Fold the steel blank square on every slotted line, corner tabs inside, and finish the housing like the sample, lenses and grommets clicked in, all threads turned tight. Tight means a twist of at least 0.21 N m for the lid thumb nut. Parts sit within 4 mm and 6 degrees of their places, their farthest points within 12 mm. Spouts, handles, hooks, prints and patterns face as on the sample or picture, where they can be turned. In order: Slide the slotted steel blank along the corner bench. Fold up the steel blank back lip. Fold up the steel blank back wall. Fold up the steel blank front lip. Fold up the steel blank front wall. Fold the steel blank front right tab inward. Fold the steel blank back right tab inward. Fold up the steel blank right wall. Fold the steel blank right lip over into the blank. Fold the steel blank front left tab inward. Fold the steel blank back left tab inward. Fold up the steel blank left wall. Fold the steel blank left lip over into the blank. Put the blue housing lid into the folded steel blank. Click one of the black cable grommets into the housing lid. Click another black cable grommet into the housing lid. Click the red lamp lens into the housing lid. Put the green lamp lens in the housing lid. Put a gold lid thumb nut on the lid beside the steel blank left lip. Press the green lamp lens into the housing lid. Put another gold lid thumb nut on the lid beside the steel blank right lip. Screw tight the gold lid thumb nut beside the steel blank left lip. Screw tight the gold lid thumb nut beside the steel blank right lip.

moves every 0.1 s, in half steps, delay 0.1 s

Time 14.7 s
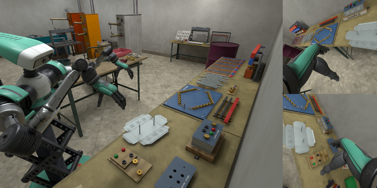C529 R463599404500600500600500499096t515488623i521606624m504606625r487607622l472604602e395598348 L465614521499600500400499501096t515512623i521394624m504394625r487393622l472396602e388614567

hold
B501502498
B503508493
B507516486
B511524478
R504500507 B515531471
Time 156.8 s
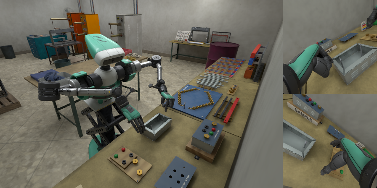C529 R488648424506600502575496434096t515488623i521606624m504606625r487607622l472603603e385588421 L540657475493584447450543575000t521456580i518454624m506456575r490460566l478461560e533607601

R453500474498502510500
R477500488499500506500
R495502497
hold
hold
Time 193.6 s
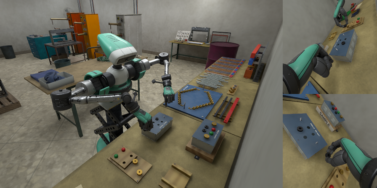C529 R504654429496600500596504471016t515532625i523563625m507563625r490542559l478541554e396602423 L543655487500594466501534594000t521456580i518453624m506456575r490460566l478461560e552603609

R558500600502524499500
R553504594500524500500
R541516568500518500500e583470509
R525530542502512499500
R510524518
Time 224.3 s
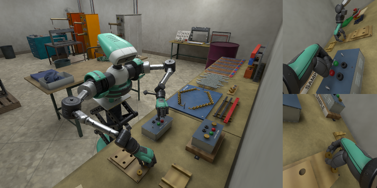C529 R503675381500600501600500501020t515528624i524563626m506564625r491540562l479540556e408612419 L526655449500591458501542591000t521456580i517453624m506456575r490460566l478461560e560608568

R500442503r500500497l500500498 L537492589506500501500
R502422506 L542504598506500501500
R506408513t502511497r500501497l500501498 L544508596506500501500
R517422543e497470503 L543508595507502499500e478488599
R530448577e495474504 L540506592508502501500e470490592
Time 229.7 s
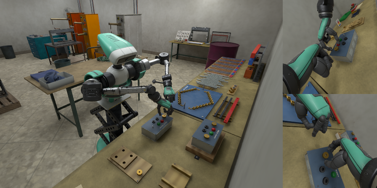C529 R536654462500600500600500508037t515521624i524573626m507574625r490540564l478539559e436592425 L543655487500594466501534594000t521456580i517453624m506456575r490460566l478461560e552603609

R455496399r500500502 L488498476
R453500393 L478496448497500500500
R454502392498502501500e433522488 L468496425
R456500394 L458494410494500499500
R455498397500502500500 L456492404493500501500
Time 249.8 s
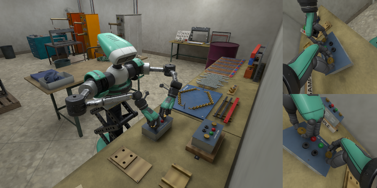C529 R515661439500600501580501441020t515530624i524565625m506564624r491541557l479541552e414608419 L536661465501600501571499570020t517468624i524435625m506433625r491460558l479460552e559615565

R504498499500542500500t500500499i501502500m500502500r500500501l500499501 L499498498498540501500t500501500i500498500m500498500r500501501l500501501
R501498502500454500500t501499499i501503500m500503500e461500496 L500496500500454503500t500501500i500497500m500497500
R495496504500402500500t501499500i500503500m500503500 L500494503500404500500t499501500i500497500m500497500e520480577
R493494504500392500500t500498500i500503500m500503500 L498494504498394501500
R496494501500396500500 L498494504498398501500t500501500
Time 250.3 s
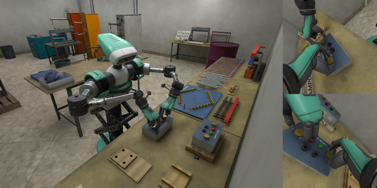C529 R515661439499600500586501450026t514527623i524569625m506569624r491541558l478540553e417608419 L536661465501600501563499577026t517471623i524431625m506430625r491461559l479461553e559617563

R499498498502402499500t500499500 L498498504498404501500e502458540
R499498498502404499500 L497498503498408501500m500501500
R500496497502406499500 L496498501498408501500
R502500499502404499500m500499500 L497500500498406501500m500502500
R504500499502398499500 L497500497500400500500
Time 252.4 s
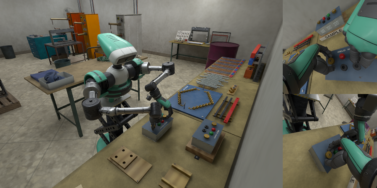C529 R516661438500600500516500599028t515526625i524568625m506568626r490540566l478539559e434615420 L536661464500600500406500534029t515475624i524431625m507431625r490460566l479461559e554606548

Rt500501500i500501500m500499500 Lt500501500i500504500m500504500
Rt501505499i500498500m500498499 Lt500501500
Rt501511497i499495499m500495498r500500497l501500497 Lt500496499i499500500m499500500
Rt501509497i500496499m500496498 Lt501489498i499502500m500502499r500499498l501500498
Rt501507498r500500497 Lt501484496i499504499m500505498r500500497
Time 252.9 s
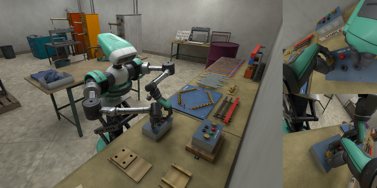C529 R516661438500600500516500599020t515530624i523566625m507564625r490540564l479539558e434615420 L536661464500600500406500535024t515473624i524435625m506435625r490460566l479461559e554606548

R498498501500514500500t501508498i500496499r500500497l501500497 L501498502500512500500r500500497l501500497
R499498498500554500500i499496499 L500498503502554499500t501486496i499506498m500506498r500500497e517492548
R497498497499594498500t501509498m500496499r500500497 L498498504500592500500r500500497l500500498
R495498497499612498500t502511498i499495499m499495499r500500497l500500498 L497498505500610500500r500500497l500500498
R494498499500612500500t502511497i499493498m499494498e411480496 L497498505500612500500i499507498r500500497l500500498e521516587
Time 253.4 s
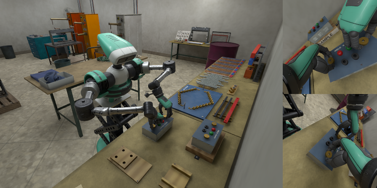C529 R516661437499600500558501581020t515531624i524566625m507565625r491540560l480539554e425615419 L536661464500600501430499572020t516470624i523434625m506435625r490460561l479461556e557605557

R497498503500606500500t502511497r499501498l500501498 L501498504499606498500t499488497i499508498r500499497l500499498e511506566
R498498504499600498500m500494498 L501498504497600500500
R500498503499594498500l500501499 L503498503498594501500m499506498r500499498l500499498e504514523
R500498503500592497500r500501499l500501499 L504500502498592501500
R501498502500596500500e517500499 L504500499500594500500
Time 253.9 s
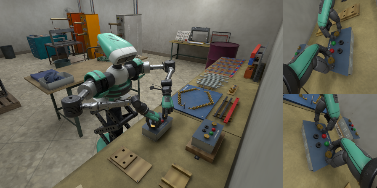C529 R515661438499600500600501504019t515531624i524566625m506564625r490540557l479540552e409610419 L536661465501600501514499599020t516469624i524434625m506435625r490459557l478459552e560609571

R504498502500602500500 L503500497500600500500m500506498r499499499l500499499
R507500499500608500500t501508498i499496499m500496499r500501500 L500500497501608502500t500493498i499506499m500504499
R506498498499612498500t500502500i500499500m500499500r499500500 L497500497501612502500t500498500i500501500m500501500r500500501l500500501
R505498496497588500500t501500500i500501500m500501500r500499500 L497500497500586503500t500501500i500499500m500499500r501501501l500501501
R502498499498506501500t501500500i500502500m500502500e508496501 L499498498498504501500i500498500m500498500
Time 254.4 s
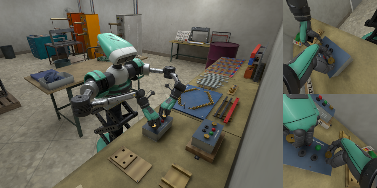C529 R516661438500600500563500422021t514529625i524566625m506564625r490541557l478541551e421609419 L536661464500600500587499549021t516471625i523434626m506436625r490459557l478459552e558618558

R498498501501430502500t501499500i500503500m500503500e442502496 L501496502500428500500t500501500i500497500m500497500
R494496502500396500500t501499499i500504500m500503500 L499494506499396498500t500501500i500497500m500496500
R494496502500392500500t500498499m500503500 L497496505498396501500t500503500i500497500e512464571
R497496500500398500500m500502500 L497496503498402501500i500499500
R499498498502404499500 L497496503498406501500t500503500m500499500r499500503l500500502
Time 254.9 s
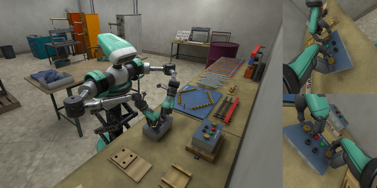C529 R516660438499600499597501476028t515527624i524570625m506569625r490540557l478541551e412610419 L536661465500600501541499591028t516473624i523429626m506431625r491459557l478459552e560614568

R500498497502406499500i500498500 L497498503498406501500m500499500r499501504e499480508
R501498494502406499500 L496498498498406501500t500502500r500502504l501501505e500514487
R502500496503402500500m500500499 L497500497500402500500m501499500r500500505
R502502499503394500500 L497500497500394500500l501501504
R502502499502388499500t500501501i500501500m501500500r500500510l500498508e582514502 L499500496500388500500t500496500i500504500m500503500r500499503l500501503
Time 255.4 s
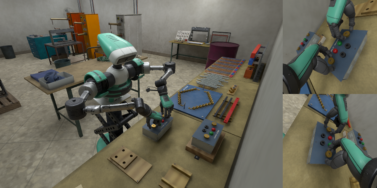C529 R516660437499600500581501558029t515526624i524570625m506570625r490540557l478541551e413614419 L536660465500600500457500590031t515476624i523430626m506430625r490460564l479460557e560611568

R501502502502386499500t500502501m500501501 L501502494500384500500t500495500i500505500m500504500r500500502
R501502502500396500500t500503500 L502502496501394502500i500505500m500504500
R501500502500434500500i500498500m500498499r500501502 L499500498502434499500t499499500i500502500m500501500
R501500502500486500500t501506499i499495500m500495499r500500498l501500499 L498500501502486499500t500496499i500501500l501500499
R497500500498548501500t500501500i500498500m500497500r499500500l501500501e455492490 L498500501503546500500t501490498i500503499m500503499r500500497l501500498e512494537
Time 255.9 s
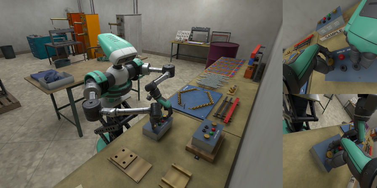C529 R516661437500600501515499599026t515529624i524569625m506569625r490540566l478539559e434617420 L536661464500600499406500533024t514473625i523435626m506434625r490460566l478461560e554611548

R496500498498592501500t500498500i500496500m500496500 L497500503503590500500l501500497
R496498498499612498500t500502500i500499500m500499500l500500501 L498500504502612499500t500493498r500500497e526504593
R496500498499614498500t501508498i499497499m500496498r500500498l500501498 L499500506500614500500t499494498i499503499m500504498r500500497l501500497
R497498500499608498500t501513496i499495498m500493497r501500497l501500497 L502500506500608500500t498494498i499504499m500505498r500500497
R497500500499602498500l501500497 L502500506498600501500t498492497i499506498m500506497r500500497l500500498
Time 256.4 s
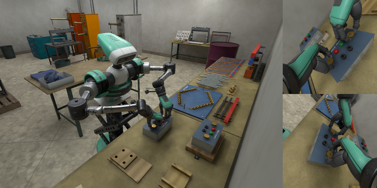C529 R516661437499600500583501555021t516533623i524567625m506570625r490540565l479539558e416614418 L535661465500600501460499592020t517469624i524435625m506433625r490460562l479461556e559611564

R498498501500598497500i499494499r500500497l501500497e466478503 L504500505498596501500m500507498r500500497l500500498e504514530
R498498501500596497500t500508498r500500497 L505500503498594501500l500500498
R500498500499596498500r500500497l500500498e510496499 L506500501500594500500r500499498l500499498
R502498499497600500500r500500497l500500498 L506500498500598500500
R503498497497604500500t500506498i499495498m499494498 L503500497500604500500t498494499i499505499m500506498
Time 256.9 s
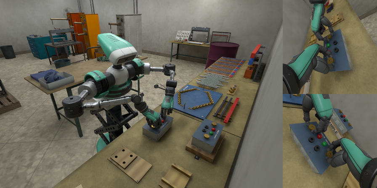C529 R516661438499600501596501472020t516533623i524567625m507569625r490540561l479539554e410611419 L536661465501600501544499590019t516468623i524435625m507433625r491460558l479460553e560616569

R505498496499610498500t500502499i500499499m500498499r500500501l501500500 L500500497500610500500t500498500i500502500m500502500
R505498496499598498500t499500500i500501500m500501500l500500502 L500500497500598503500t501500500i500499500m500499500r500501501l500501501
R500498497500524500500t500500499i500503501m500503501 L499498498500522503500t501501500i500498500m500498500e495498478
R498498501498440501500t500500499m500503500l500500501 L500496500500440500500t499502500i500497500m500498500
R494496502500398500500t501500500i500502500m500503500e419504497 L498494504500400500500i500497500m500497500
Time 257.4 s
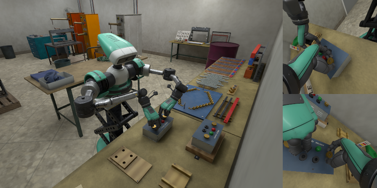C529 R517661438499600501565501424024t516530623i524569625m506571625r491540561l479539555e425610419 L537661464500600500585500553023t517470624i524434625m507431625r491461559l479461553e557621555

R493494504500392500500m501500500 L498494504498394501500
R497494500502396499500t500497501m500499500r500500501 L500496503498398501500e509464558
R499498498502398499500t500497500m500498500 L500498503498402501500
R499496498502400496500 L497498503498404501500m500501500
R499496498502402496500 L496498501498404501500m500502500
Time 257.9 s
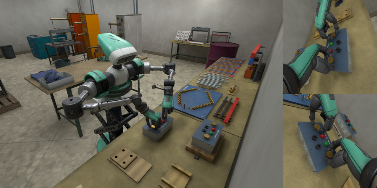C529 R516661438498600500600502507028t516528624i524570625m507571625r491540562l479539555e410612419 L536661465500600501510499599027t516471624i524430625m507428625r491461559l479461553e560614571

R502498499503402497500l500500501 L496500498498402501500
R503500497502396499500e561512498 L497500497500396500500m500503499
R504502499502388499500 L499500496500390500500i500502499
R503502500502384499500 L501500494500386500500m500502499
R503502503502392499500t499498501r500500502l500500501e597506516 L500502497500392500500
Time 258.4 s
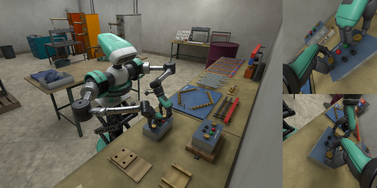C529 R516661437500600500553500585028t516527623i524570625m507571625r491540562l479539556e421616418 L536660464500600500426500568026t516471624i524431625m507430625r491461559l479461553e558609561

R503500503500432500500t499497501l500500502 L500500500500430500500i499501500
R500498503498474501500t499497501r500500502 L498498501502472499500i500500501m500499501
Rr499500502l500500502 L498500501503494500500
R500498500499500498500 Li500499500
Rt500499500
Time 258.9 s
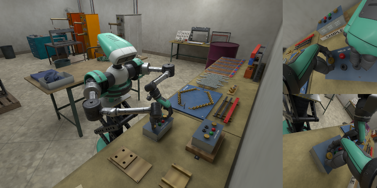C529 R516661438499600500515500599031t515524625i524570625m507571625r490540565l478539559e435617421 L536661464500600500405500532026t516472624i524432625m507430625r491461559l479461553e554609548

Rr500500501
Rl501500501 Lt500502500r500500502l501500502
R502500499 L502500499t499504501i500499501r500500504
R506500498t500503500i500498500m500497500 L503500497t499500501i500501501m500503500r499499507l500500506
Rt500506500i500496500m500495500 Lt499497500i500504500m500505500
